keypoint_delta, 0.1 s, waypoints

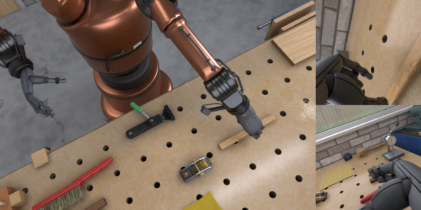R -337 604 319, 90 39 -18, -20 1 -98, 81, tips 13 -10 103, 18 89 104, 3 90 105, -11 90 102. L 226 769 265, 37 91 18, -48 3 88, 24, tips 13 -14 105, 13 -64 106, 5 -37 62, -8 -34 55. Camera 826, -8 90 42, 100 9 0

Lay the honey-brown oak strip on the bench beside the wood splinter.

R500500500 L500524502497501503502500495t500501500i500500500m500500500r501500500
